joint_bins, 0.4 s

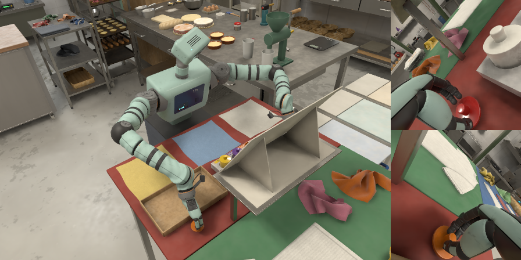R joints 106 72 -104 82 -121 54 -131, 676 -362 866, 0 0 -100, 95 -31 0, 9, tips 13 28 104, 20 50 105, 5 50 105. L joints 71 74 -53 105 82 -72 63, 604 263 871, 1 0 -100, -99 17 -1, 34, tips 13 -16 105, 20 -63 106, 6 -63 105. Torso joints 153. Base. Camera 1230 -691 1828, -66 43 -62, 59 80 -7

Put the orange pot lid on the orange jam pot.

133 130 128 129 131 133 122 0 128 128 128 128 128 128 128 128 128 128 128 128 128 128 128 128 109 128 128 128 128 128 128 128 128 128 128 128 128 128
